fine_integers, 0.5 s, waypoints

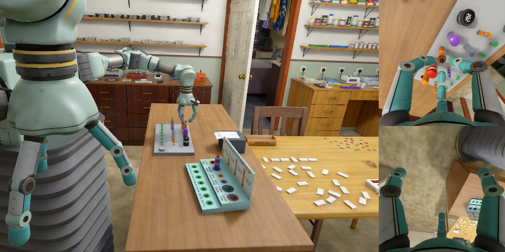R 379 -358 381, 0 0 -100, 0 100 0, 142, tips 0 -82 147, 71 41 147, -71 41 147. L 367 631 113, 0 -1 -100, -22 -98 1, 33, tips 0 25 147, 21 -12 147, -21 -12 147. Base. Camera 579 -617 592, -14 92 -37, 98 17 4
37908,-35757,38106,-23,-31412,-8,14210,0,-8182,14668,7070,4080,14674,-7069,4080,14674,36668,63111,11332,31160,-3413,72,3278,0,2455,14694,2092,-1247,14663,-2094,-1227,14670,0,0,0

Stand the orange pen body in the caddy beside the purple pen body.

37890,-35762,38110,-23,-31416,-9,14210,0,-8180,14669,7068,4079,14675,-7068,4079,14675,36816,62818,9074,31276,-3430,42,3309,0,2480,14703,2072,-1224,14659,-2074,-1204,14665,0,-7,-1
